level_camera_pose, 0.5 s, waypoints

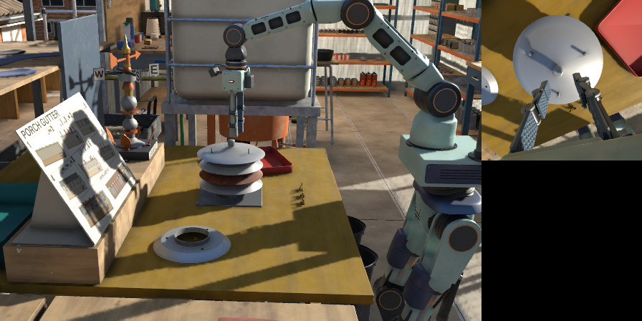R -9 445 1679, 1 100 0, 29 0 96, 46. Base. Camera 1548, 0 31 95, 100 -1 0
R498611670501600500529500596046 B500500500

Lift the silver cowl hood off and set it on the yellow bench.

R494611670500600500530500595046
